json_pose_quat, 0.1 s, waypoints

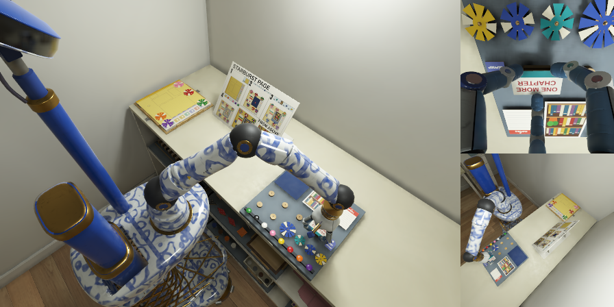R 418 -416 65, 0 0 -100, 51 86 0, 44, tips 0 -29 146, 26 13 146, -28 16 147. Base. Camera -63 -453 983, 42 45 -79, 72 -69 0
{"arm": {"position": [0.418, -0.416, 0.065], "rotation": [0.002, 0.264, 0.964, -0.002], "gripper": 0.044, "thumb": [0.000, -0.029, 0.146], "index": [0.026, 0.013, 0.146], "middle": [-0.028, 0.016, 0.147]}, "base": [0.000, 0.000, 0.000]}

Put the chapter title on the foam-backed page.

{"arm": {"position": [0.418, -0.416, 0.068], "rotation": [-0.003, 0.265, 0.964, -0.002], "gripper": 0.030, "thumb": [0.000, -0.026, 0.145], "index": [0.021, 0.012, 0.145], "middle": [-0.021, 0.012, 0.145]}}
